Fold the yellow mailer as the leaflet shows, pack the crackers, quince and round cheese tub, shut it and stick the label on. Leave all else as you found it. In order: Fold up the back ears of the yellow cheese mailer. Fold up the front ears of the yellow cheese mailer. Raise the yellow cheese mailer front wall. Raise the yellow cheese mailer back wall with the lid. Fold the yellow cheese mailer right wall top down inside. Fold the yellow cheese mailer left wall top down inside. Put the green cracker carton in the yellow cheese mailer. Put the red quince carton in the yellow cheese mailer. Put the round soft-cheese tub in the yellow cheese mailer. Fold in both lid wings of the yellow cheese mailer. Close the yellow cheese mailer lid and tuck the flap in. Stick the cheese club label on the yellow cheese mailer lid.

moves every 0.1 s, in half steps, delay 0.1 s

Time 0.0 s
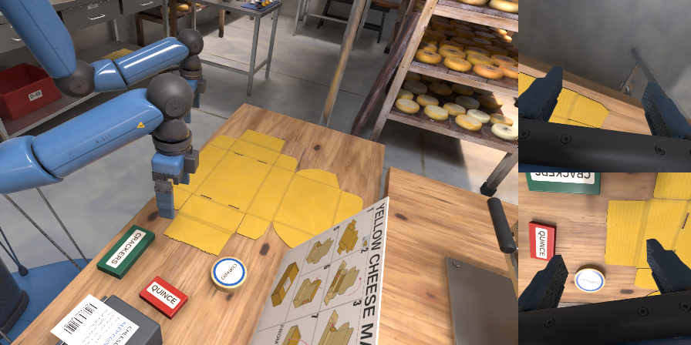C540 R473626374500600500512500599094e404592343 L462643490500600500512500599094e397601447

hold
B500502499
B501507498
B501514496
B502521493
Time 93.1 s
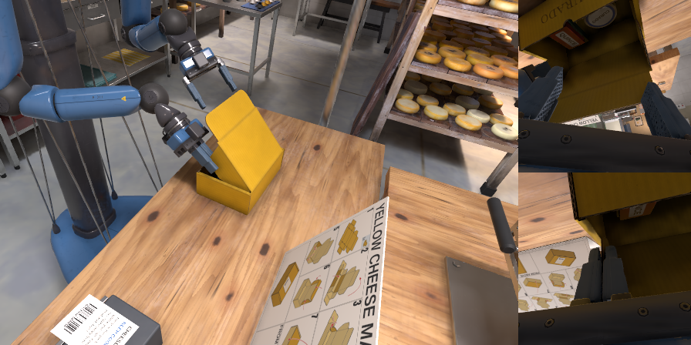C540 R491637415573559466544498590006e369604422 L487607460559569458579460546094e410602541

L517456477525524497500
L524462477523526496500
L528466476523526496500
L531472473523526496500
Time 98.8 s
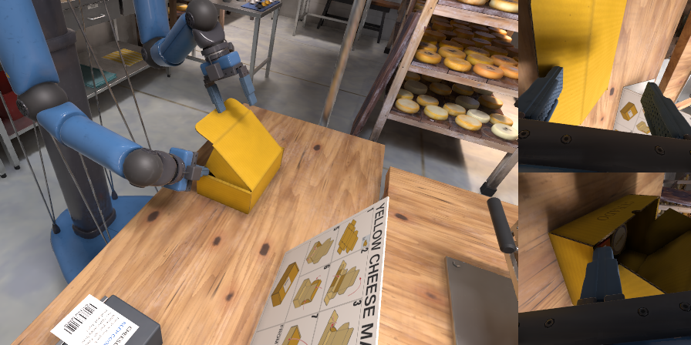C540 R483642418543556571511419557000e390604420 L500609445544587478579451463093e433602510

L507544498508500514500
L512544496508500514500
L515540495507500515500
L517536494507500515500
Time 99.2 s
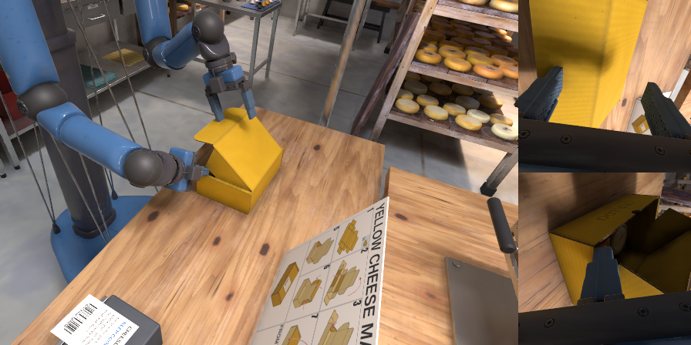C540 R483642418543556571511419557000e390604420 L501619444533593484584464460094e436602507

L520534493508500514500
L523532490507500511500
L525528490503500508500
L526522488502500505500
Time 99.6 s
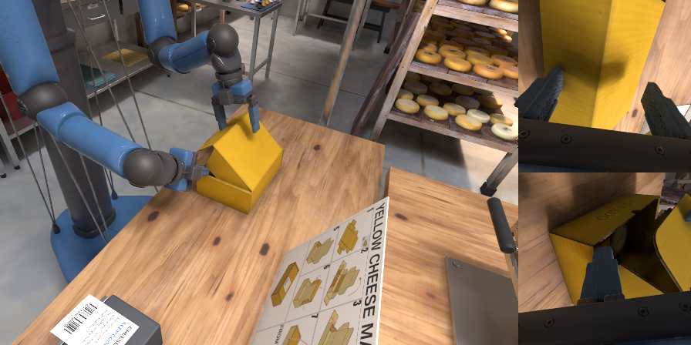C540 R483642418543556571511419557000e390604420 L504625443524596489587474459094e441600503

L518518492500500500460
L505512498493500489460
L494510504491500484460
L490506505490500481500
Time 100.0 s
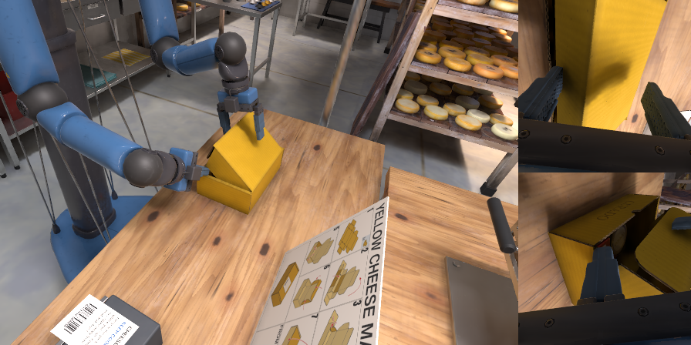C540 R483642418543556571511419557000e390604420 L506628442526596488587471460089e439601505

L495504502492500486464
L502502501497500492500
hold
hold
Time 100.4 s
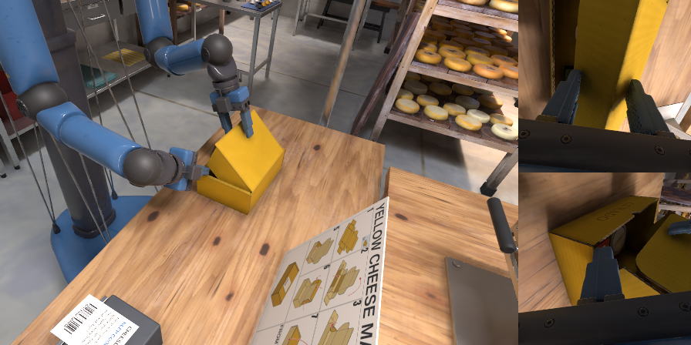C540 R483642418544556571511419557000e390604420 L504628443534593485584463461054e436602509

hold
hold
hold
R498496495
R492482486497500501524
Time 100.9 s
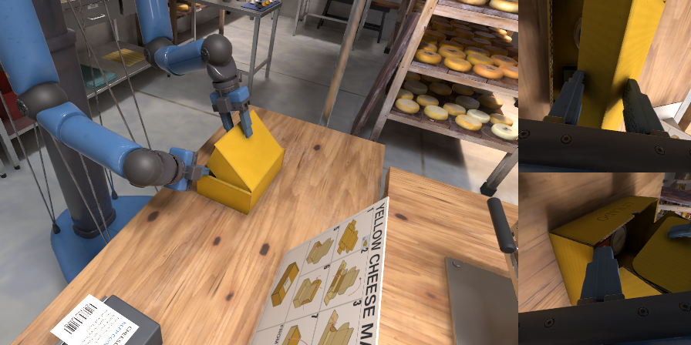C540 R483642418543556571511419557000e390604420 L504628443534593484584462461046e436602509

R478478457
R467482430500502500500 L500504500
R464486420504512495500 L497510501498500495500
R463490422507520492500 L493518502495500490500
